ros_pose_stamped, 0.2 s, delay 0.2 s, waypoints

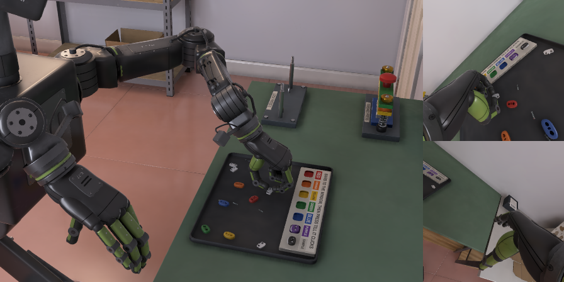R 384 -274 211, 0 0 -100, 100 0 0, 96, tips 15 -12 123, 21 106 124, 4 106 125, -13 107 122, -28 104 102. L 523 202 18, 3 1 -100, -100 4 -2, 1, tips 17 -34 106, 19 -56 108, 7 -44 68, -10 -41 61, -22 -40 55. Base. Camera 745 -843 789, -28 81 -52, 94 33 0
right_pose: {position: {x: 0.3838, y: -0.2737, z: 0.2111}, orientation: {x: 0.707, y: 0.707, z: 0.000, w: 0.002}}
right_gripper: {position: 0.0960}
right_thumb: {thumb_x: 0.0149, thumb_y: -0.0120, thumb_z: 0.1231}
right_index: {index_x: 0.0211, index_y: 0.1056, index_z: 0.1242}
right_middle: {middle_x: 0.0040, middle_y: 0.1063, middle_z: 0.1253}
right_ring: {ring_x: -0.0125, ring_y: 0.1067, ring_z: 0.1216}
right_little: {little_x: -0.0281, little_y: 0.1044, little_z: 0.1022}
left_pose: {position: {x: 0.5231, y: 0.2020, z: 0.0179}, orientation: {x: -0.693, y: 0.720, z: -0.007, w: 0.011}}
left_gripper: {position: 0.0008}
left_thumb: {thumb_x: 0.0174, thumb_y: -0.0342, thumb_z: 0.1061}
left_index: {index_x: 0.0185, index_y: -0.0560, index_z: 0.1082}
left_middle: {middle_x: 0.0067, middle_y: -0.0441, middle_z: 0.0678}
left_ring: {ring_x: -0.0096, ring_y: -0.0412, ring_z: 0.0612}
left_little: {little_x: -0.0217, little_y: -0.0402, little_z: 0.0555}
base: {forward: 0.0000, left: 0.0000, turn_left: 0.000}

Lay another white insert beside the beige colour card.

right_pose: {position: {x: 0.3833, y: -0.2734, z: 0.2115}, orientation: {x: 0.707, y: 0.707, z: -0.001, w: 0.001}}
left_pose: {position: {x: 0.5303, y: 0.2023, z: 0.0145}, orientation: {x: -0.730, y: 0.684, z: -0.006, w: 0.012}}
left_thumb: {thumb_x: 0.0174, thumb_y: -0.0354, thumb_z: 0.1053}
left_index: {index_x: 0.0185, index_y: -0.0532, index_z: 0.1069}
left_middle: {middle_x: 0.0067, middle_y: -0.0442, middle_z: 0.0678}
left_ring: {ring_x: -0.0097, ring_y: -0.0401, ring_z: 0.0617}
left_little: {little_x: -0.0214, little_y: -0.0400, little_z: 0.0556}
base: {forward: -0.0003, left: -0.0004, turn_left: 0.000}
